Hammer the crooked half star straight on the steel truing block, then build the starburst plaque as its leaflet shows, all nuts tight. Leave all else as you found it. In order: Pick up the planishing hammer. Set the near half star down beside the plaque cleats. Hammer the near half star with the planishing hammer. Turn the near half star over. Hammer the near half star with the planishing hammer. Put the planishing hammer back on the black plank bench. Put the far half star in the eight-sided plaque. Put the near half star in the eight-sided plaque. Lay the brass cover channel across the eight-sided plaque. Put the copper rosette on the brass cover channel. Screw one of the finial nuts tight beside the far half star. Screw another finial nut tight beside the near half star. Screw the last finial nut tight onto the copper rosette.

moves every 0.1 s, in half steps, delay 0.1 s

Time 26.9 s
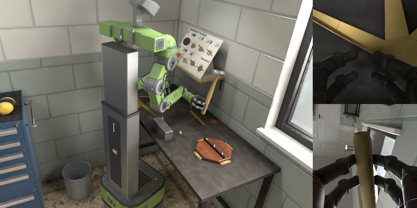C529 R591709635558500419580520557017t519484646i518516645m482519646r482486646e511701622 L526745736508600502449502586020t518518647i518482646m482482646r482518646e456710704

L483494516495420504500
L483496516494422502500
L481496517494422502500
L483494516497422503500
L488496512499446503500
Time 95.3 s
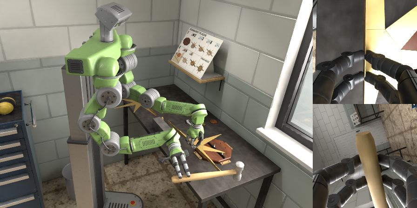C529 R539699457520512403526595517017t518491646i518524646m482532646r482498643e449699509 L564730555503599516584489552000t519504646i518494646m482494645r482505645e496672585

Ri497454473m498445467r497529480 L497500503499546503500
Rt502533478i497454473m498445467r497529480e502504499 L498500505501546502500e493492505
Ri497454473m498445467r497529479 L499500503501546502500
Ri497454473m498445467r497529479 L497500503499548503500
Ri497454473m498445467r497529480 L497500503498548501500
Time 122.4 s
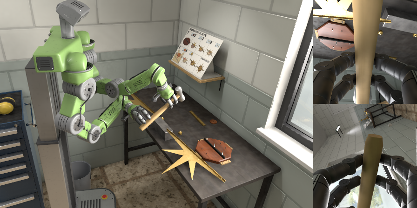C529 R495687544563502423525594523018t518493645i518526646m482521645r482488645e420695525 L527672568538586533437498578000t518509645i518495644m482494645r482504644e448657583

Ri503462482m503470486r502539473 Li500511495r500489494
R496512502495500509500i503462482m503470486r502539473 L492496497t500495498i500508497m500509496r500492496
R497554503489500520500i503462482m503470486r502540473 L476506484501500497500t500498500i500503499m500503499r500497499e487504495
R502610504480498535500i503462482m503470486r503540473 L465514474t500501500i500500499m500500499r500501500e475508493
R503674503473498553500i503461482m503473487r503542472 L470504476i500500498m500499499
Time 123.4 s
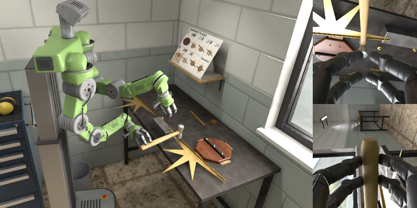C529 R496725545563511423492599508017t516491646i518525646m482526646r482492643e421701528 L526688566524593527437494577011t518515645i518488645m482488645r482511644e448659584

Ri503463483m503464484r503536473 L531644522470496548500t500515502i500483502m500483502r500518502
Rt500521489i503463483m503464484r503536473 L524622520475498539500t500508501r500512501
R496496502i503463483m503464484r503536473 L513572514483500522500t500503500i500494500
R496496502498500501500i503463483m504464484r503536473 Lr500503500
Ri504463483m504464484r503536473 L496502502496500500500
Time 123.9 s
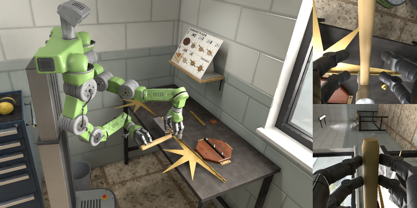C529 R497724545562512423490599508017t516492646i518525646m482525646r482492643e421700527 L532717570490599509438487577047t518532647i518469647m482469647r482531647e465662590

Ri504463483m504464484r503536473 Lm500499500
Ri504463483m504464484r503537473
Ri504463483m504464484r503537473 L498502501t500497500i500503500m500503500r500497500
Ri504463483m504464484r503536473 L497518503t500495500i500505500m500505500r500495500
Ri504463483m504464484r503536473 L496534506t500495500m500505500r500495500
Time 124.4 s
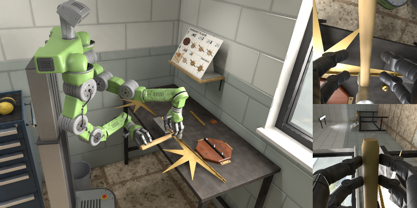C529 R496724545562512423490599508017t516492646i518525646m482525646r482492643e421700527 L532718570490599508438488577045t518530647i518470646m482470647r482531647e465663591

Ri504463483m504464484r503536473 L494544507t500495500i500505500m500505500r500495500
Ri504463483m504464484r503536473 L496544506t500495500i500505500m500505500r500495500
Ri504463483m504464484r503537473 L494546507t500495500i500505500m500505500r500495500
Ri504463483m504464484r503537473 L494542507500498500500t500495500i500505500m500505500r500495500
Ri504463483m504464484r503536473 L495526504t500495500i500505500m500505500r500495500
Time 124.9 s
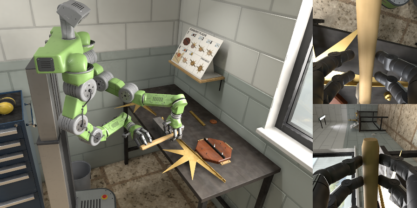C529 R496724545562512423490599508017t516492646i518525646m482525646r482492643e421700527 L531730571490599508438488577029t518522647i518477646m482477647r482523647e465668592

Ri504463483m504464484r503536473 Lt500495500i500505500m500505500r500495500
Ri504463483m504464484r503536473 Lt500495500i500505500m500505500r500495500
Ri504463483m504464484r503537473 L496498502t500495500i500505500m500505500r500495500
Ri504463483m504464484r503537473 Lt500495500i500505500m500505500r500495500
Ri504463483m504464484r503537473 Lt500495500i500505500m500505500r500495500
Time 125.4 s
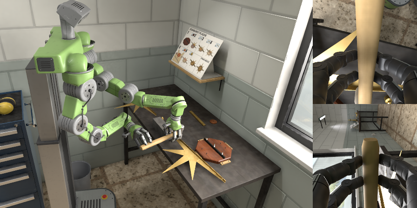C529 R496724545562512423490599508017t516492646i518525646m482525646r482492643e421700527 L531732571490599508437488577015t518515647i518484646m482484647r482516647e464669592

Ri504463483m504464484r503537473 Lt500500499i500505500m500505500r500495500
Ri504463483m504464484r503537472 Lt500494497i500507497m500508497r500492497
Ri504463483m504464484r503537472 Lt500487494i500515492m500516492r500484492
R496494500499498498500i504463483m504464484r503537472 L498490501501500497500t500483492i500520489m500520489r500480489
R494472501501500493500i504463483m504464484r503537472 L497448499506502489500t500487493i500515492m500516491r500484491
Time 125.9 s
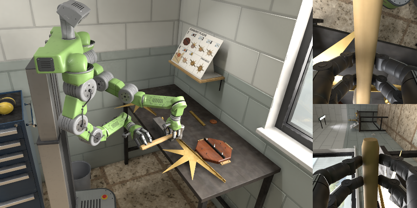C529 R497724545562512423490599508017t516492646i518525646m482525646r482492644e421700527 L531732572490599508437487577000t518508645i518495643m482494644r482506644e464670592

R491446499505500487500i504464483m504464484r503537472 L498402494510502478500t500488495i500515493m500516492r500484492
R489430500506500482500i504464483m504464484r503536472 L496372491514502472500r500486493
R487428501506500482500i504463483m504464484r503537472 L492370491516502471500i500514493m500515492
R491428504506502482500i504463483m504465484r503537472 L491356489517504473500t500489495i500513494m500514493r500488494
R495430504506502482500i504463483m504465484r503537472 L491358489515502474500t500492496i500510496m500511495r500491496
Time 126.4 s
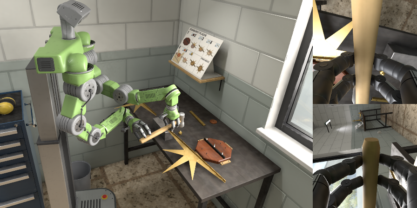C529 R495709544563508423504599514017t517492646i518526646m482524646r482491644e420698525 L531709571510598519437492577000t518507645i518495644m482494644r482504643e457670590

R498430505504500485500t499520489i504463483m504466485r503538472 L491364489515502474500t500494497i500507497m500509496r500494497
R498430505504500485500i504462483m504468485r503539471e501494502 L489372489515502474500t500495498i500506497m500507497r500496498e476452480
R499430507503502486500i504462483m504468485r503539471e507488510 L488370488514502472500t500496499i500504498m500505498r500498499e478452479
R499434507502502488500i504462483m504468485r503539471e507492510 L486376488515502474500t500497499i500503499m500504499r500499500e479454481
R498458505499500494500i504462483m504469486r503540471 L487414490510502483500t500497499i500501499m500503499r500499500e486466487
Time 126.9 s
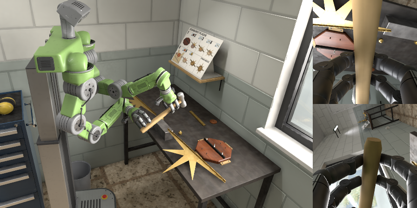C529 R495690545562504422521595521017t517493646i518527646m482522646r482489644e420696526 L530677569534589531438497578000t518509646i518493645m482492645r482506644e451660585

Ri504462483m504469486r503540471 Lt500498499i500500499m500502499r500501500e498484494
Ri504462483m505470486r503540471 Lt500499499i500500499m500501499r500502500e502492499
Ri504462483m505469486r504540471 Li500500499m500501499r500502501
Ri504462483m505469486r504540471
R497510503495500509500i505462482m505469485r504540470 L492496497i500504498m500504498r500497499
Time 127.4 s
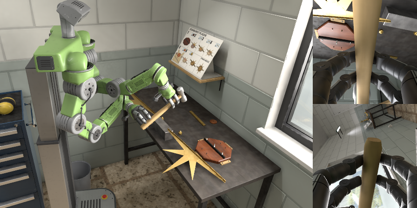C529 R495687545562502422525594523018t517493646i518526647m482522646r482489644e421695527 L529671569538587533438497579007t518512647i518489646m482488647r482510646e449656583

R497552503489498520500i505462482m505469485r504540470 L478506485t500498499i500503499m500503499r500498499
R500608504482496534500t499519490i505462483m505469486r504540471 L465512474t500500499i500501500m500501500r500499499
R502674506473496555500i505460482m505471486r504542470 L468504477t500500499i500501499m500500499r500500499
R503704503469496565500t498514492i505456481m505476488r504545470 L485498489496498502500t500499499i500504498m500501499r500500499
R502642499479496548500t498513493i505453479m505481491r503550469 L506538504489498515500t500500499i500504497m500503497r500499498
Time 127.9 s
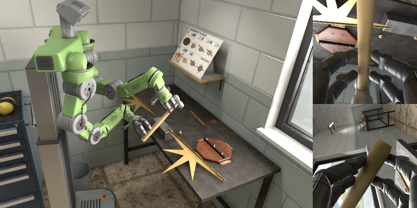C529 R496713546562508422502599512020t517496645i518532648m482518644r482483646e421698527 L524674565538586533438497579014t518514647i518484647m482484648r482513646e446659582

R502546499496498517500t500518490i505459480m505468486r503541468 L525600518482498534500t500507500i500493500m500494499r500508500e542514521
Rt504522486i500461481m500461481r500530482e499498498 L534638523476496545500t500512500i500487500m500488500r500514501e561520531
Re499494498 L534652523472496551500t500515500i500483501m500484500r500518501e572520532
R496496502499498503500e499494498 L529646522471496549500t500511500i500488500e577514532
R496496502t501522487i500462482m500462482r500532480 L524626520474496541500
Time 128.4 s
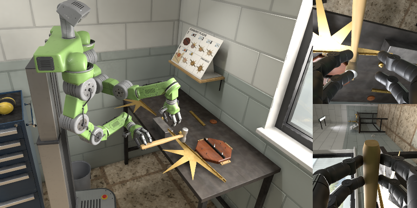C529 R496725545561513422489599508017t517493645i518526646m482526647r482493643e422700529 L531704569504598518438489577040t518528647i518472647m482473647r482527647e457662587

L514574512483498522500
hold
hold
L494498502
L496502502t500497500i500503500m500503500r500497500
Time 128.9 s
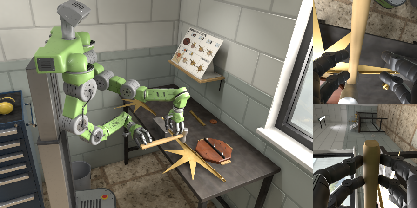C529 R496724545561513422489599508017t517493645i518526646m482526647r482493644e422700528 L533717570490599508439487578048t518532647i518468646m482468647r482532647e467662591

Ri501462483m501462482r501533479 L501520497498504501500t500494500i500505500m500505500r500495500
L504536494498510501500m500505500r500495500
L503546492500512500500t500494500i500505500m500505500r500495500
Rt500521487i501462482m501462481r501533478 L505546491499512498500t500494500i500505500m500505500r500495500
Rt500521488i501462483m501462482r501533478 L505548491497512499500t500494500i500505500m500505500r500495500
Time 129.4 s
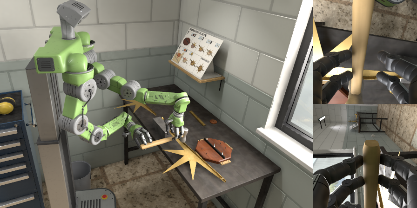C529 R496725545561513422489599508017t517493645i518526646m482526647r482493644e422700528 L534724569489599509443487581036t518525647i518473646m482473647r482527647e468663590

Ri501462483m501462482r501533478 L501546493497512499500t500494500i500505500m500499500r500495500
Ri502462483m502462482r501533478 L500526496499508498500t500494500i500505500r500495500
Ri502462482m502462482r501533478 Lt500494500i500505500m500497500r500495500
Ri502462482m502462481r502533477 L498498501t500494500i500505500r500495500
Ri502462482m502462481r502534477 Lt500495500i500505500r500495500
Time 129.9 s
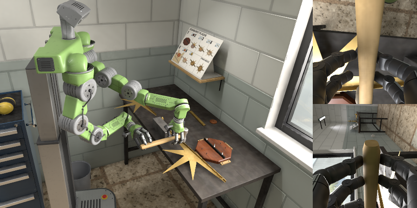C529 R496724545561513422489599508017t517493645i518526646m482526647r482493644e422700528 L535733567490599509450487585018t518515647i518481647m482474647r482519647e469662589

Ri502462482m502462481r502534477 Lt500500499i500505500r500495500
Ri502462483m502462482r502534477 Lt500501499i500505500r500495500
Ri502462483m502462482r502534477 Li500505500r500495500
Ri502462483m502462482r502534477 L496498502t500491497i500508496m500510497r500492496
Ri502462483m502462482r502534477 Lt500482493i500519490m500523492r500480490
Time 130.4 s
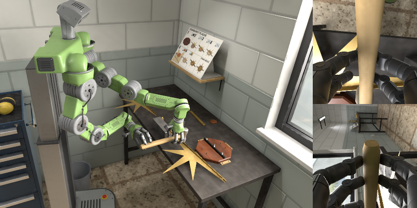C529 R496724545561513422489599508017t517493645i518526646m482526647r482493644e422700528 L535733567490599509449488585011t518515647i518488647m482474647r482512647e469662589

R496494502499498498500i502462482m502462481r502534476 L496490502501500497500t500474487i500528482m500534485r500471482
R494476501501498493500i502462482m502462481r502534476 L494452502506498489500t500477487i500527482m500528486r500475484
R489454500504498485500i503462482m503462481r502534476 L490408502510496478500t500479488i500528483m500522489r500478485
R487440499507500480500i503463483m503462481r502534476 L485376500513494468500t500481490i500526485m500520491r500479487
R486434497507500480500i503463483m503463481r502534476 L480356500514492466500t500503502i500498502m500496504r500505504
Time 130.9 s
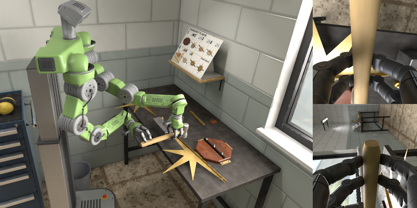C529 R496720545562511422494599509017t517493645i518526646m482526647r482492644e421699527 L535726568498599512448488584000t518505644i518495643m482490642r482501641e464668589

R491432499507500480500t500520489i503462483m503463482r502534477 L478352499516492467500t500494497i500510496m500507498r500493498
R496434500505500481500i503462483m503464483r503535476 L480360498516492467500t500501500i500501500m500498502r500503502
R500436500506500482500i503462483m503465483r503536476 L480366498516492467500t500493497i500512495m500509497r500493497
R501434502506500482500t499520489i503462483m503466484r503537476 L478366499516492467500t500490496i500516492m500513495r500489494
R501452502503502488500i503462483m503467484r503537475 L481398497511494476500t500493497i500514493m500511495r500491495
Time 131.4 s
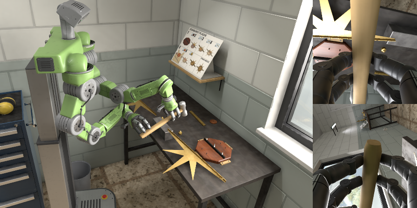C529 R495702545563505423515597518017t517493645i518527646m482523646r482490644e419697525 L531693569526593526440495580000t518507645i518491646m482487645r482503644e453667586

R499480503i503461482m503467484r503538475 L488446497t500496498i500510495m500507497r500496498
Ri504461482m504468484r503538475 Lt500498499i500507497m500503499r500500499
Ri504461482m504468484r503538474 L497486499t500499500i500505498m500501500r500502501
Rt499519490i504461482m504468484r503538474 L498496501t500499500i500504498m500500499r500502501
R500530500492500517500i504461482m504468484r503538474 L486500493t500499499i500502499m500501499r500499500
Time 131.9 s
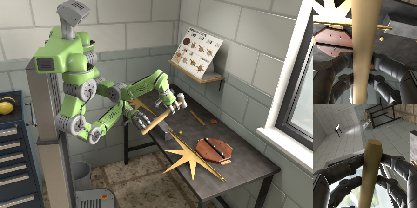C529 R495696545563502422522595521018t517494645i518527647m482523646r482489644e420697525 L530682569535588532437497578001t518508646i518491646m482487646r482504645e450664584

R500570500487498530500i504460481m504467484r503538474 L473506483t500499499i500501499m500501499
R501620502478498546500i504460482m504469485r503539474 L472500481t500499499i500502499m500502499r500498499
R503660501474496561500t498516491i504458482m504472487r504542473 L484492487t500499499i500503498m500501499r500499499
R502632499481498552500i504455480m505480490r504548470 L502510499493500509500t500498498i500507497m500501499r500500498
R501562497490498528500t498514492i505452479m505487494r504555468 L516550506485498526500t500499498i500508496m500504498r500496496
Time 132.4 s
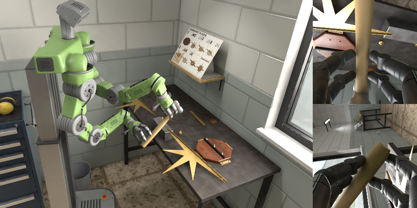C529 R496717545563509423500599512024t517495645i518535648m482512642r482472649e420700527 L526685567535588532437496578019t518513648i518478650m482478648r482512648e448667583

R503506501499500509500t500520489i505461481m505473488r504545466 L526602515479496542500t500510500i500494499m500493500r500511500
Ri505464484m505464484r504537472e499496498 L529620518475496548500t500516501i500486500m500486501r500519502e565498529
Ri505464484m505464484r504537472 L528618519474496546500t500518501i500483501m500482501r500522502
Ri505464483m505464483r504536472 L522608517476496541500i500487500m500488500
Ri505464483m505464483r504536472 L514570512481498528500i500493500m500495500r500509500
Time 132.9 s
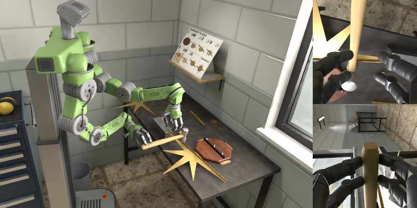C529 R496725544561514422489599509017t515492646i518525646m482526646r482492643e421700527 L532711569497599515437487577040t518528647i518473647m482468647r482526646e462665588

Ri505464483m505464483r504536472 L503530507m500501500
Ri505463483m505464483r504537472
Ri505463483m505464483r504537472
Ri505463483m505464483r504537471 L496498502
Ri505463483m505464483r504537471
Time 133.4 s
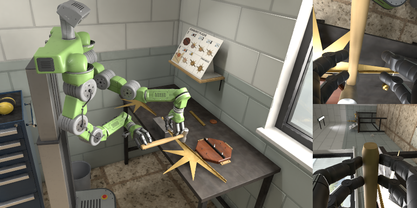C529 R496724545561514422489599509017t515492646i518525646m482526646r482492643e421700527 L533718570489599509438486577047t518532647i518469647m482467647r482532646e468663590

Rt500526485i504456477m504457477r503542463 L498488501t500496500i500504500m500504500r500496500
Rt500528482i504453473m504453473r503544458 L496456502t500490500i500509500m500510500r500491500
R496492502499498498500i504453473m504453473r503544458 L496424502t500497500i500502500m500503500r500497500
R496474502503498492500i504452473m504453473r503544458e499502498 L496404502t500488496i500518495m500518495r500483495e506432499
R496458502508500488500t501528483i504452473m504452473r503544459e498504494 L490414517500498500500t500496500i500503500m500503500r500497500e497430508
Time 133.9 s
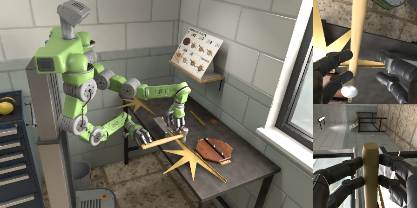C529 R496724544561513422490599509016t515492645i518525646m482526646r482493643e421700527 L534708570489599508438487577035t518525647i518474646m482474647r482526646e468659590

R496450502509500485500i504453473m504451472r503543460 L473462559499490498500t500497501i500503501m500503501r500498501
R494450502510500483500i504453473m504449470r503540461 L456518601499484498500t500496499i500507498m500507498r500493499
R495446504511502480500i504454474m504447470r503539463 L450542622498482496500t500500501i500499501m500499501r500502501
R498450510511498480500t504529482i504455474m504445470r503537464 L451542623500482496500t500501501i500498501m500498501r500501501
R503470516509486481500t505531480i504458476m504445469r503536465 L451542623501480497500t500502501m500496502
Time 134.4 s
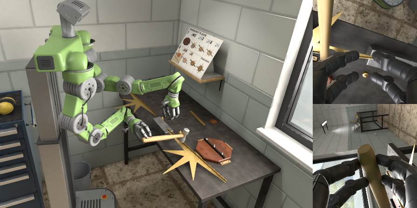C529 R496713544562513422499599515016t512490647i518522646m482532647r482499641e420700526 L527704587492599506431490571018t518518646i518484645m482484645r482517645e459660601

R507488525508474483500t506534479i504461479m504445469r503537464 L452542621501480497500
R508496529507470486500i504463481m504445469r503537464 L452542621499480498500
R509498531507468486500t505535478i504463481m503445469r503537464 L452544621499480498500
R510500528508466483500i504463481m503444469r503537465 L451544623498480496500
R511500530508466483500i504463481m503444469r503537464 L452544621500482496500
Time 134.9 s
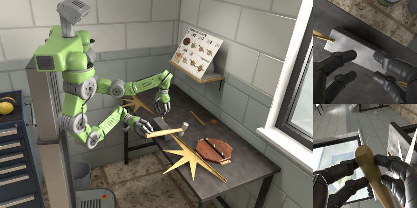C529 R500710552579510439502598519017t512487648i518520644m482532647r482498642e418701521 L514716622495600503418494557024t518520647i518480646m482480647r482520647e445674616

R509500531509468485500i504463481m503444469r503537464 L451542619500482496500
R510500528508468488500i503463481m503444469r502537465 L453540618499480498500
R511500526510468487500i503463482m503444469r502537465 L453540618499480498500
R512500528509468485500i503463482m503444469r502537465 L453540618498480496500
R512498528509468485500t505536477i503463482m503444469r502537465 L451540619500480496500
